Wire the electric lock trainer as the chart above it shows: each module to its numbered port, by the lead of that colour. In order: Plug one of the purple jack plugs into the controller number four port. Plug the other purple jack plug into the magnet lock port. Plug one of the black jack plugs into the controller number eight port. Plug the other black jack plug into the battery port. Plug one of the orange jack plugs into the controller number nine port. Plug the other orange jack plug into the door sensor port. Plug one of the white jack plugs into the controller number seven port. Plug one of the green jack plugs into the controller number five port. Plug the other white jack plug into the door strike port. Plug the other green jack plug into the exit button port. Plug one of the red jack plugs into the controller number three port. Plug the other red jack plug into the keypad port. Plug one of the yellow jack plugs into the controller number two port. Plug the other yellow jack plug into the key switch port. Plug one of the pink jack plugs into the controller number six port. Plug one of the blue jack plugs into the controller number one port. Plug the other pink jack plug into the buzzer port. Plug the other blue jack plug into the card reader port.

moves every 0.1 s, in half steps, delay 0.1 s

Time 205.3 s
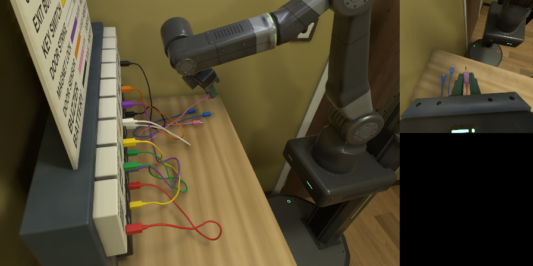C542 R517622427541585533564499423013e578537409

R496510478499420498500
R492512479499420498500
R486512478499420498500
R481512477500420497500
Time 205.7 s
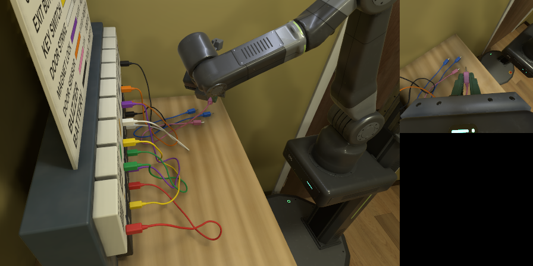C542 R515623422518585550596496473013e586533405

R478510476500422497500
R477510475500422497500
R474510474500420497500
R468510473499420498500
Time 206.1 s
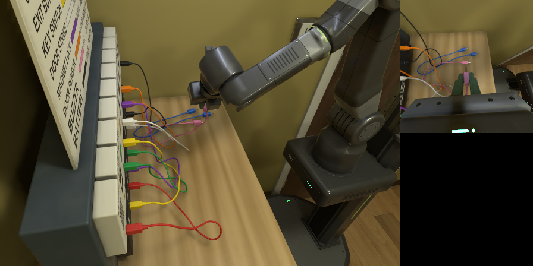C542 R509626416485584552592493538013e595530405

R465512471500420500500
R459512470502420499500
R456512470502422499500
R448512469502422499500
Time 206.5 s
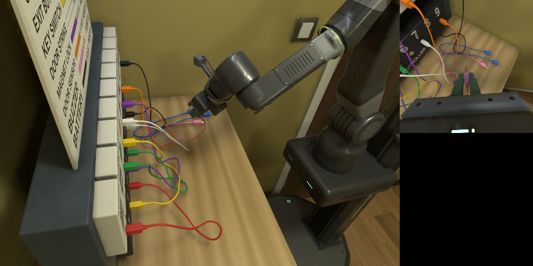C542 R501629410459584536554491584013e598529407

R441512466503424500500
R435512465501428502500
R432512468501436502500
R423510469501446502500
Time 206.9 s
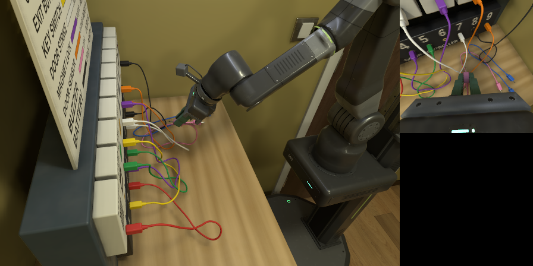C542 R488632402446584511502489599013e592530408

R416512469501458502500
R415524475500476500500
R424536483500490500500
R450532492
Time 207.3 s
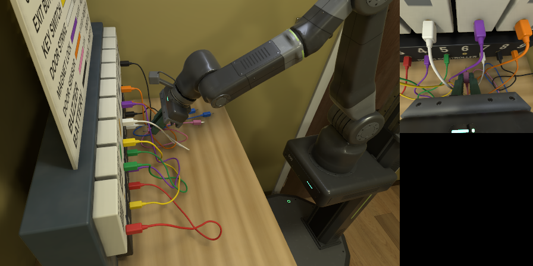C542 R472635397445584498478488597013e581535405

R476520498
R496508501
R501502502
hold
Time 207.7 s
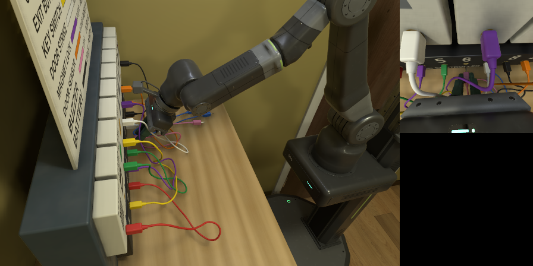C542 R465641396445583497477488597013e573540404

hold
R500500500
R497500500
R493502500
R490500500
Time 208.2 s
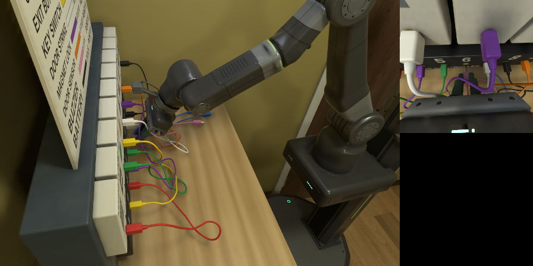C542 R464641396445584497477488597013e572540404

R490498497
R490498497
R490498497
R488498497
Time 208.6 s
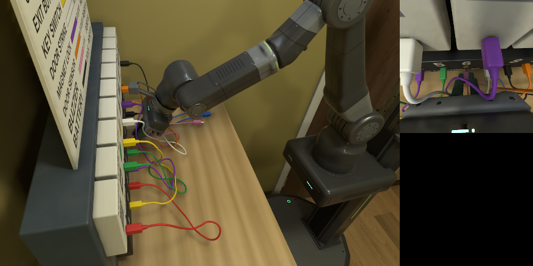C542 R462641395445584497477488597013e571541403

R483500497
R485500496
R486500498
R483500497
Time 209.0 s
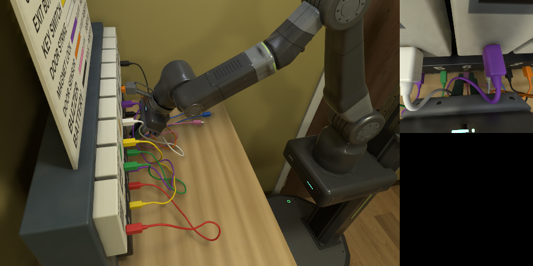C542 R461641395445583497477488597013e570542403

R479500495
hold
hold
R498500501500500500500
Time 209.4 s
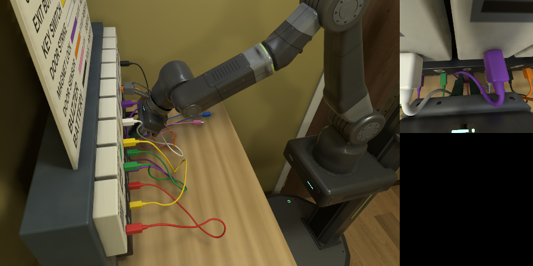C542 R459641395445583497477488597013e569543402

hold
hold
hold
hold
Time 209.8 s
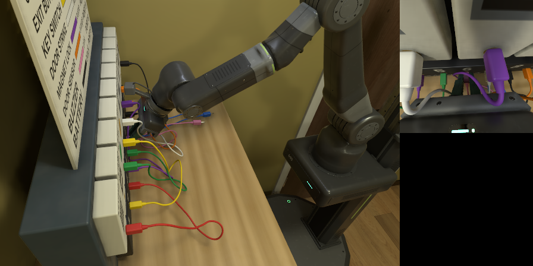C542 R459641395444583497477488597013e569542403

hold
R501500502500500500500
hold
hold
hold
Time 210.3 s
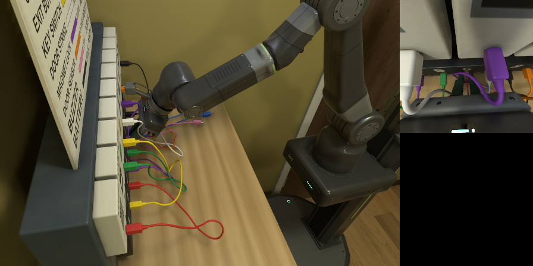C542 R459641395443582497477488597013e570542403

R503498500500500500500
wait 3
R503498500500500500515
hold
hold
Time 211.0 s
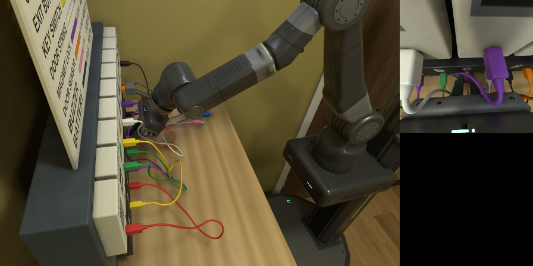C542 R459641395443582497477488597013e570542403

hold
hold
hold
R506494501499500496500
R515490504500500493500
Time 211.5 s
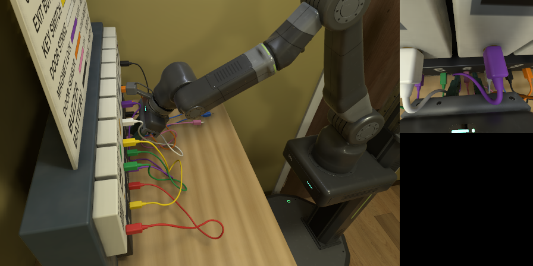C542 R460641395443582497477488597028e570542403

R539480509
R567474514
R597474521500504500500
R610478526500508500500
